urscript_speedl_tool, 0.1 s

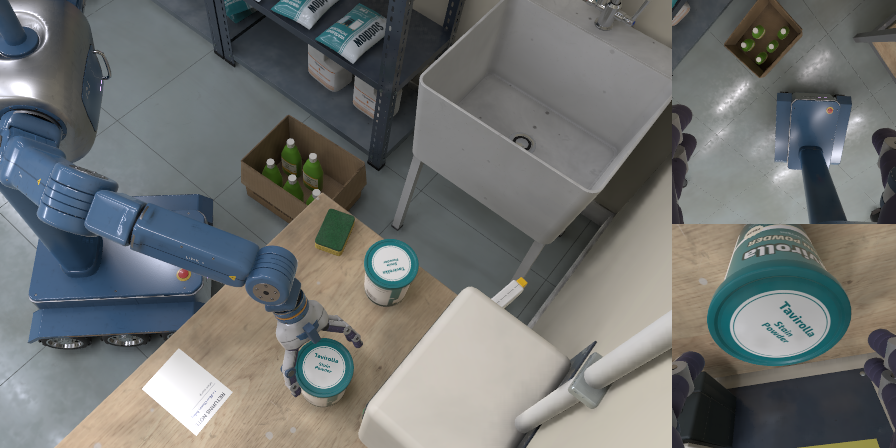R 11 1066 302, 36 87 -34, 75 -6 66, 120, tips 0 -69 146, 12 68 146, -12 68 146. L -148 902 1152, 0 100 0, 7 0 -100, 126, tips 0 75 145, 12 -74 147, -12 -74 147. Camera 1223, 3 88 48, 100 -3 0

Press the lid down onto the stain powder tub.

speedl(in_tool([0.000, 0.000, 0.000, 0.00, 0.00, 0.00]), a=5) # right
rq_move(11) # right
set_thumb([0.000, 0.000, 0.000]) # right
set_index([0.000, 0.000, 0.000]) # right
set_middle([0.000, 0.000, 0.000]) # right
speedl(in_tool([0.000, 0.000, 0.000, 0.00, 0.00, 0.00]), a=5) # left
rq_move(0) # left
set_thumb([0.000, 0.000, 0.000]) # left
set_index([0.000, 0.000, 0.000]) # left
set_middle([0.000, 0.000, 0.000]) # left
